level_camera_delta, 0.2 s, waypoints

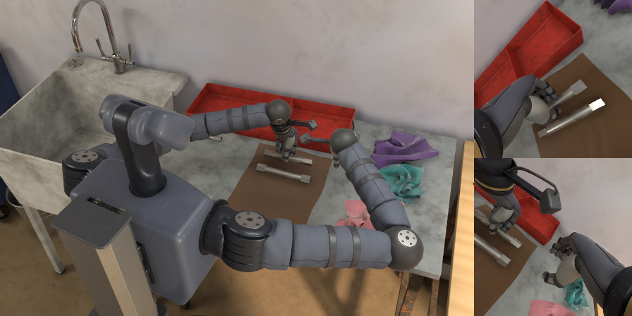R 239 1010 1069, 4 99 16, 24 -17 96, 45, tips 15 17 124, 21 77 126, 4 77 125, -13 77 121, -28 79 110. L 100 1095 1163, -11 96 -25, -38 -27 -88, 17, tips 15 -32 123, 21 -64 125, 4 -64 125, -13 -64 122, -27 -63 110. Base. Camera 1141, -4 68 73, 100 6 0

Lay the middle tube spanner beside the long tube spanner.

R500500499500500500501t500500500i500499500m500500500r500500500l500500500 L500506498500504500485t500483494i499510496m500505498r500503499l499499500 B500500500
